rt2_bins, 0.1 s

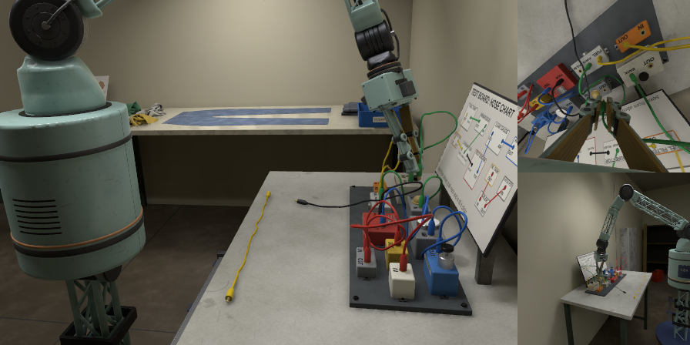R 281 -800 141, -26 -30 -92, 75 -66 0, 12. Base. Camera -886 -612 501, 93 18 -31, 17 -98 -5

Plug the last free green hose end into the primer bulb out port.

0 128 128 120 128 128 128 255 128 128 128
